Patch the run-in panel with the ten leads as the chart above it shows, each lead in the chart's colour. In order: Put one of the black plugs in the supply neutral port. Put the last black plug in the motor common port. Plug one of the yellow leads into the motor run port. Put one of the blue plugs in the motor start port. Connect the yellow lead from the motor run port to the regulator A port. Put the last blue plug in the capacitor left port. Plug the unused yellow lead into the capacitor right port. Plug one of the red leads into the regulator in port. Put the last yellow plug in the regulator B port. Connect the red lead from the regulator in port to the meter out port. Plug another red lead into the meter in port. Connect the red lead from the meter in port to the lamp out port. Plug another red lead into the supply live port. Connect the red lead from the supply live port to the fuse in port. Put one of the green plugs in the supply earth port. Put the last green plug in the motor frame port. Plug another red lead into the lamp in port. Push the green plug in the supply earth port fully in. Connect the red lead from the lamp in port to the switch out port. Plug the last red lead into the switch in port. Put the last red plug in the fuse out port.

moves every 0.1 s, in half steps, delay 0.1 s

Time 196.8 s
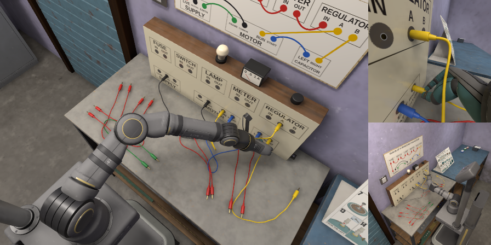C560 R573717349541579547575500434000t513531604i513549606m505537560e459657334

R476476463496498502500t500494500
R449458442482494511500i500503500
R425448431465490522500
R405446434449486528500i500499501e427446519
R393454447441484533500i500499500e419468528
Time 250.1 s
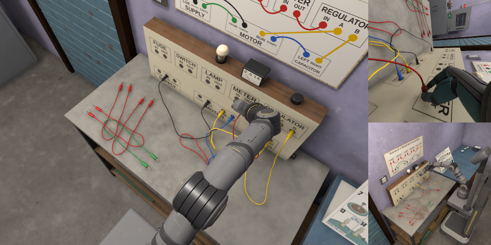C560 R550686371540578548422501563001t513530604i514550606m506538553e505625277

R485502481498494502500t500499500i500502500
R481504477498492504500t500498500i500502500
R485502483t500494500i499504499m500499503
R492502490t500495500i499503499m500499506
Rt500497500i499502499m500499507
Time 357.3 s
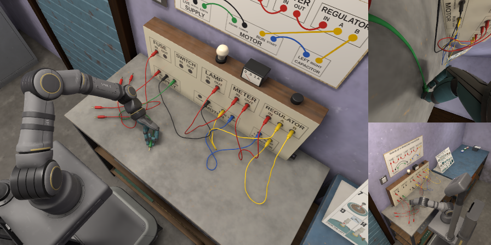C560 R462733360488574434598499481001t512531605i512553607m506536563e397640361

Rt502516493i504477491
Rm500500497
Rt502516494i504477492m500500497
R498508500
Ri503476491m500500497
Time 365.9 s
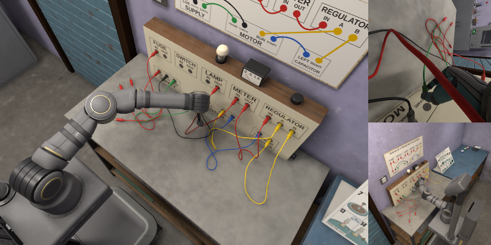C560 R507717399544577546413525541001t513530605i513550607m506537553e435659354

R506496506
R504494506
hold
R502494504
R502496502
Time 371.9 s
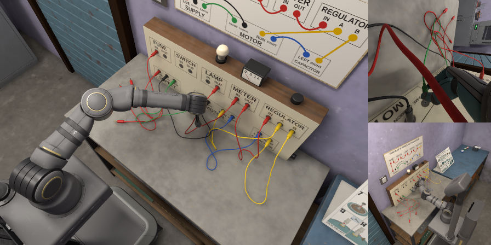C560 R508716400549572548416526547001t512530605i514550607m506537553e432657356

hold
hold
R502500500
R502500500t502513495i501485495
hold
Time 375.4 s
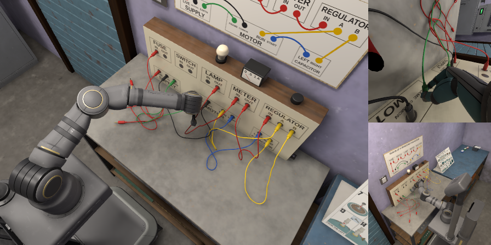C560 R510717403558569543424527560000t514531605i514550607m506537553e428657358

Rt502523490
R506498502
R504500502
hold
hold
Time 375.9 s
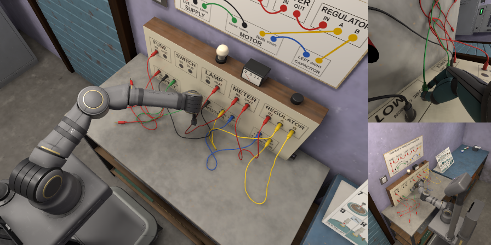C560 R510717403558569543424527559000t514531605i514550607m506537553e429657358

Rt501512496i502486496
R502500500t500501500i500500501
R498500494496500504500t500499500i500501500
R491500486492500508500t500498500i500501500
R485500479487500513500t500498500i500501500
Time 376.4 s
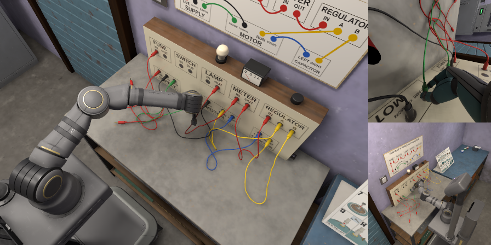C560 R510717403558570543424527559003t514530605i514553607m506537553e429657358

R481500475485500513500t500498499i499502499
R485500481488500511500t500493500i499507498m500499504
Rt499495500i499505498
Ri499502499m500499507
Ri500499500
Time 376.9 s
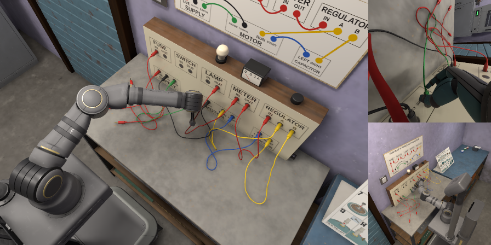C560 R507717399553577537422526557010t513524605i513558606m506536556e428657358

Ri500498500m499500505
Ri500498500m499501503
Rt500506500i501494500
R498500502
Rt500506500i501494500m500500501
Rt499506500i500494500
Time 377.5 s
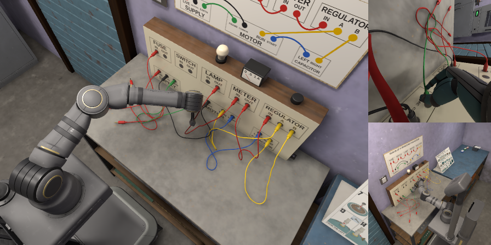C560 R507717399553577537422526557005t513527605i513553606m505537562e429657358

Rt500506500i500494500
Rt499502500i500494500
Rt500505498i501494498
Rt501513495i502487495m500500498
Rt502521491i504482491m500500497
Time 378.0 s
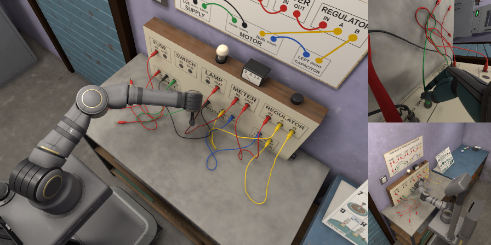C560 R507717400553577537422526557000t513530605i513547606m505537562e428657358

Rt502519493i503484493
R504498504t501514495i502487495m500500497
R506496510m500500497
R509494514t501514494i503486494
R511494516t500517493i503484492m500500497
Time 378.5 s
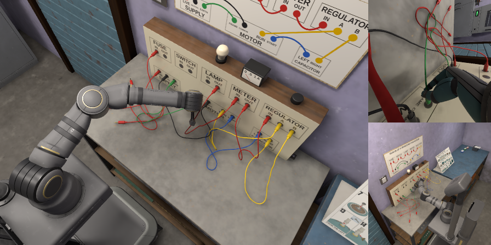C560 R507717400552577537422526557000t514534604i514545605m505537558e429657358

R513494515t500519491i503481490
R511496514t499521490i500480489m500500498
Rt499522489i502478488m500500498
R507494516t499523487i503477486m500500498
Rt499523488
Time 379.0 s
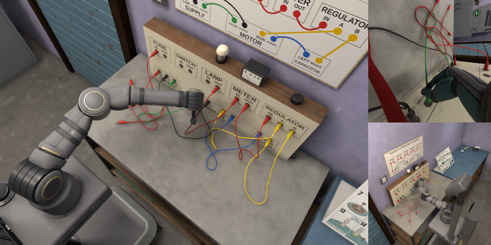C560 R508718400552577536422526557000t518537603i515542604m505537554e430658357

Rm500501498
R509492516
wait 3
R504494508t498521489i503480488m500500501
R502494502t496508496i501492496m500499504
Rt495493500i499507500m500500505
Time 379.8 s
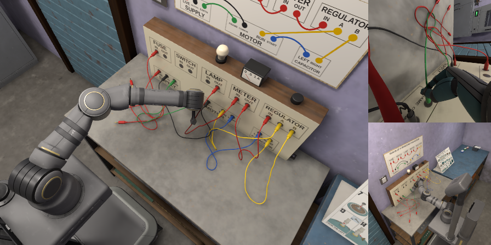C560 R508718401552577536422526557000t518536603i515543604m505538553e430658357

Rt495488501i498512501m500498507
Rt494486501i496514501m500499506
Rt494487501i496513501m500500505
R500500498i498506500m500500502
Rt500499500i500500501m500501501
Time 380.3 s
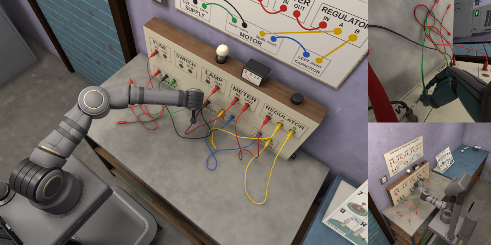C560 R508717401552577537422526557010t513523604i513556605m505536561e430657357

Rt501502500i500497500m500500501
R498500496
R498500494t501502500
R496500492i500499500
hold
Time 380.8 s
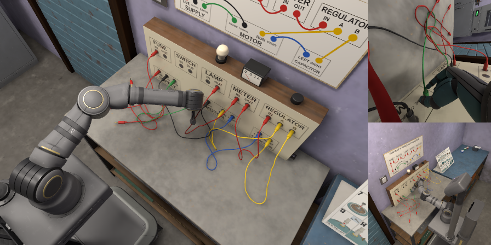C560 R508717400553577537422526557011t512523604i512556605m505536562e429657357

hold
hold
hold
R494484494502504502500t500497500i500503500
R487472489506510506500
R485468487515526515500
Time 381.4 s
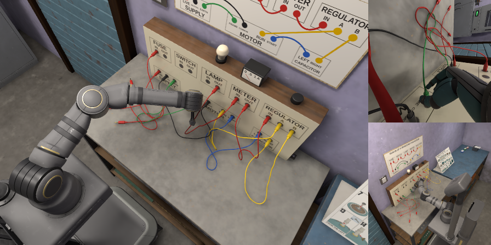C560 R507717400553577537422525558011t513523604i513556605m505536563e428656358

R487474489525540523500
R492482490531552531500e482472501
R494486492536558532500
R496486492536560534500
R496486492538560534500
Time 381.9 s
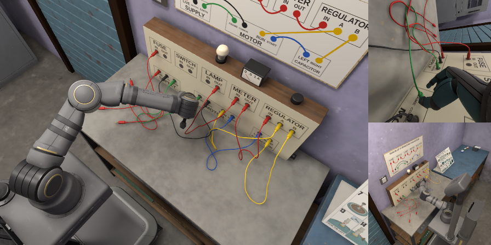C560 R505712397550579536438504578014t513520604i513558605m505537563e424650358

R494488490536558534500
R494490490536558534500
R494490490536558534500
R496490490538558534500e478470495
R496492490538558534500
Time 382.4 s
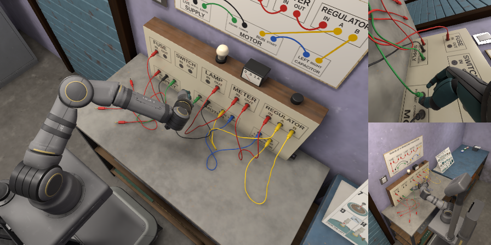C560 R503710396546581536478471593014t513520604i513558605m505537563e420643357

R495492488536558534500
R493492488536558534500
R493492488536560534500
R494494490536560534500
R496494490536560532500e472472493
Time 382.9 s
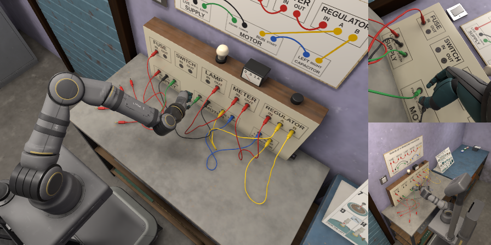C560 R502708394541582539524449582014t513520604i513558605m505537563e416636355

R495494488536558532500e472476495
R493496488536558534500e470478495
R493496488536558534500
R493496488536558534500
R493496486536560534500
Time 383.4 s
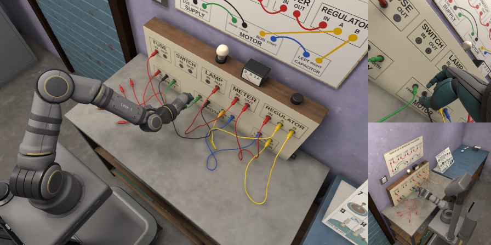C560 R501707392538582543565443550014t513520604i513558605m505537563e410631354

R493496486536560532500
R493498488536560534500
R493498488536558532500
R496502490536558534500
R498504490536558534500
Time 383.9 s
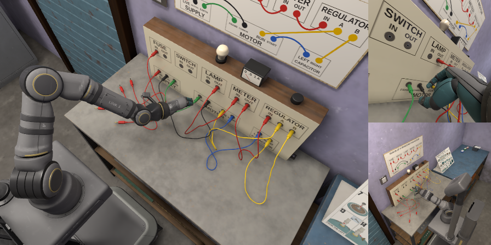C560 R499707390538579547589455504014t513520604i513558605m505537563e404627352

R502508496536560534500
R506512500536560534500
R508512506538560532500
R509512512536556532500e425618562
R511512520531546525500e443622555
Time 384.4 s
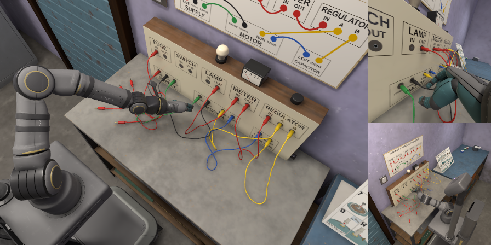C560 R500709388540577550589482458014t513520604i513558605m505537563e396633357

R513516523521532519500e468604540
R511514518512518509500e491566522
R508510508e498534510
Re498510502
hold
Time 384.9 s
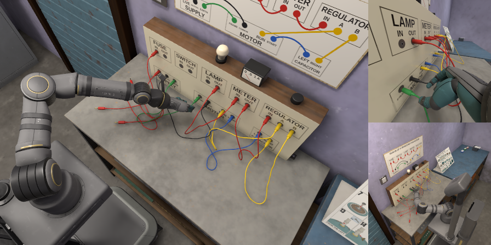C560 R502711392542574553578500438014t513520604i513558605m505537563e388651365

hold
hold
hold
hold
R502502498
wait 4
R502498500t500501500i500499500
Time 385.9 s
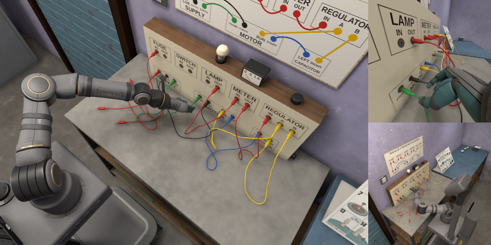C560 R502712392542574553578500438014t513520604i513558605m505537563e389652365

R504500502498500502500t501508498i501492498m500500499
R513510513496502502500t500502500i500498500m500500499
R521520525494504504500t501506499i501494499
R530532537492506506500t501514496i502487496m500500498
R532536541492506508500t500500501i500499500m500500501
R525530529492504506500t500508498i501492498m500500499
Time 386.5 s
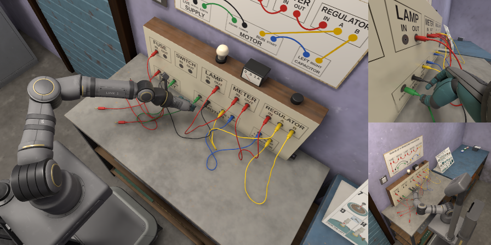C560 R504714395541576550577500436004t513527603i514551604m505536561e391658366

Rt499492503i498509503m500500501
Rm500500501
Rt499492502
hold
Rt500498500
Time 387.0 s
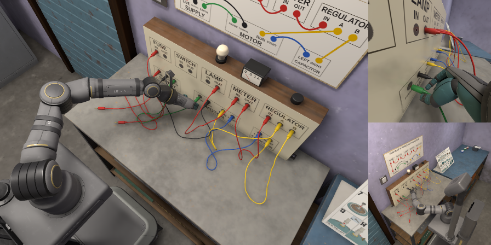C560 R507718399540579547576500435008t513525605i513554605m505536562e395664367

R500498500t500507500i500494500
R500496500
Ri501494500
R500496500t500506500i501493500
R500498500t500506500i501494500
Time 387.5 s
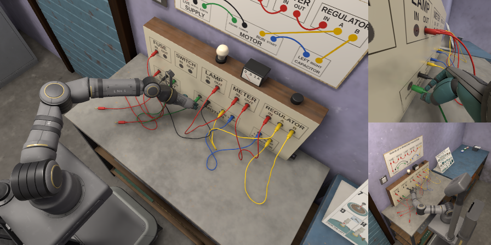C560 R507718399540579547576500435001t512529605i513549606m505536563e395664367

Rt500501499i501493499
Rt502511496i502488495m500500499
Rt503521490i504479489m500500497
R504500504t504531485i506472484
R508498510i506472484m500500497
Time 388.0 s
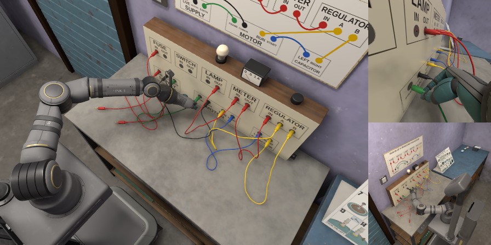C560 R507717399540579547576500435000t513531605i514545606m505537562e394664367

R511498518m500500497
R509496524
R507496528502500500500m500500497
R505496530
R505496526
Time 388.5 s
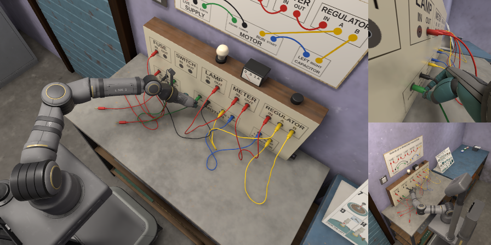C560 R508717400540579546575500434000t511534604i513546606m505537557e396666367

R507496522m500500498
hold
hold
Rm500501498
hold
hold
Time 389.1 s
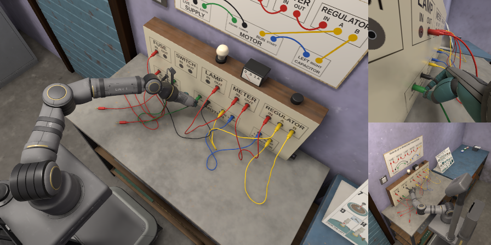C560 R508717401540579546575500434000t510535604i513547606m505537554e397667368

R504498508t505523489i505473486
R502498496t504509496i503487494m500499503
R502498494t503492500i500505499m500497505
R500496494t502486500i499511499m500499505
R489480486t501485500i498513499
R477462473500496500500i498511500m500500502
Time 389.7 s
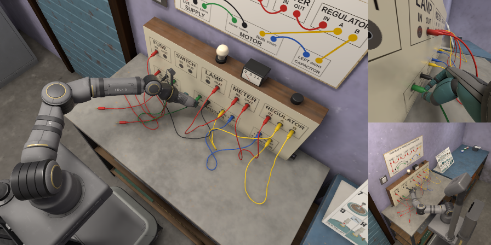C560 R508717401540579547576500435001t513529604i514550605m505536558e396665368

R460446464500482500500t500496500i500504500m500500502
R448442458502468500500e466362466
R440444457502458502500i500498500m500500502e493314432
R432458461500456502500m500500502e537290392
R426472469498454502500i500499500e579292354
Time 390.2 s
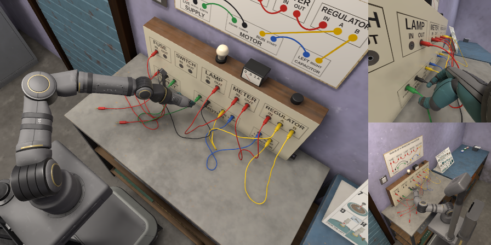C560 R500708395533578553584501446016t513519604i513560605m505536560e390645363

R421476484500450502500m500501501e594328337
R412476498502444500500m500501501e590374336
R400480507504434500500e575414352
R391490517504426500500
R387498521506420502500
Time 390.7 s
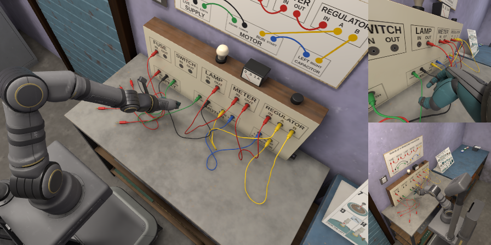C560 R483704391513579560597502477015t513520604i513559605m505537562e406613334

R385506523504418502500
R387512521504420504500
R387516519502420504500
R387518519502420506500
R387520519502420506500
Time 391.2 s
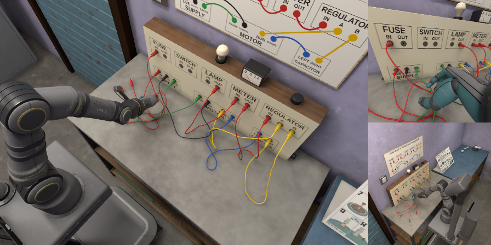C560 R459704395479577560595501532015t513520604i513559605m505537562e414608320

R387520519502420506500
R387520521502422504500
R385520521502422504500
R383524524502422504500
R381532524500420504500
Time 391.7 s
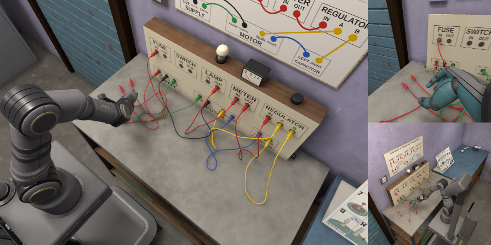C560 R435708399449576541564501577015t513520604i513559605m505537562e419610320

R387550525500422502500
R395572525502424502500e548562576
R415588520502436502500
R439592515502450502500
R462584508500470502500
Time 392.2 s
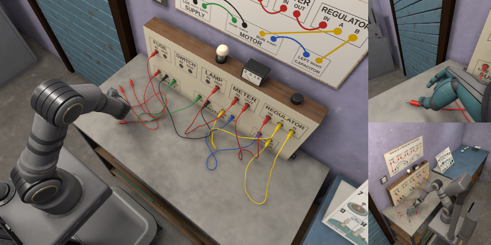C560 R412718402434575510516500599015t513520604i513559605m505537562e427619332

R480570505
R490552502
R496536502
R500522500
hold
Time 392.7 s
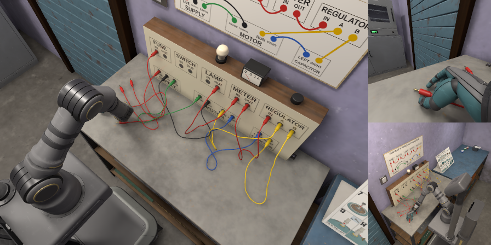C560 R406732403433574502503500600015t513520604i513559605m505537562e433630340

R502506498500500498500t500502500i500498500
Rt500508498i501491498m500500499
R500504500t500516496i501484495m500500497
Rt501518495i502481494
Rt500512497i501489497m500500497
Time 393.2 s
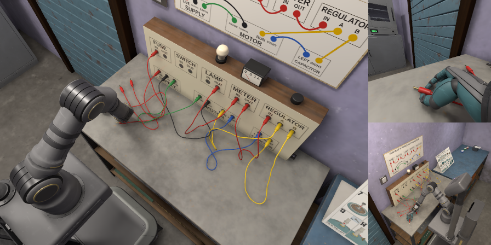C560 R406733403433574502503500600003t515528602i514550603m505537561e433631341

Rt499509498m500500497
R500502500
Rt499510497i501491497m500500497
Rt499511497i501490497
hold
Rm500500498
hold
R500500498
R504486498m500501498
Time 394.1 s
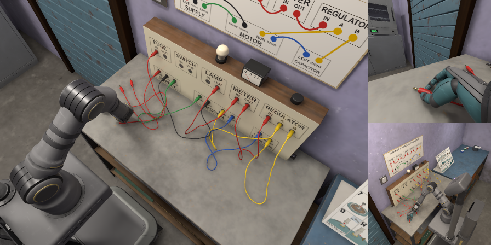C560 R406733403433574502503500600001t515529603i514549604m506537555e433631341

R510462496500504500500
R526426491500518498500t500513496i502488496
R543398484502534496500t500508498i501492498
R569390477502552492500t500503499i500496499
R589398472502562492500
